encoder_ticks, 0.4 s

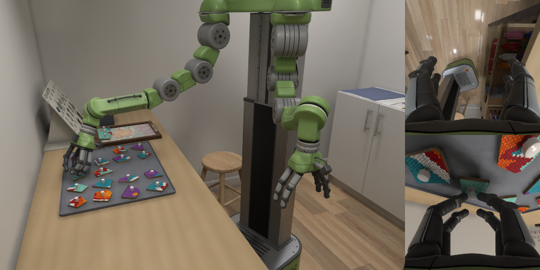R joints 11 28 29 31 36 -69 -103, 752 -261 40, 53 15 -83, -27 96 0, 15, tips 18 -15 146, 18 16 146, -18 15 147, -18 -15 147. L joints 47 -27 74 65 120 147 -127, 336 465 97, 0 0 -100, 93 -36 0, 126, tips 18 74 147, 18 -74 147, -18 -74 147, -18 74 147. Torso joints 716. Base. Camera 1063 881 601, -60 -71 -37, -76 65 -1
2171,2369,2380,2404,2458,1262,881,15,18,-15,146,18,16,146,-18,15,147,-18,-15,147,2577,1744,2891,2790,3418,3726,602,126,18,74,147,18,-74,147,-18,-74,147,-18,74,147,716,0,0,2048

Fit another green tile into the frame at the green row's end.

2170,2375,2371,2400,2457,1272,875,0,18,-9,145,18,8,144,-18,7,144,-18,-6,144,2577,1744,2891,2790,3418,3726,603,126,18,74,147,18,-74,147,-18,-74,147,-18,74,147,716,0,0,2048
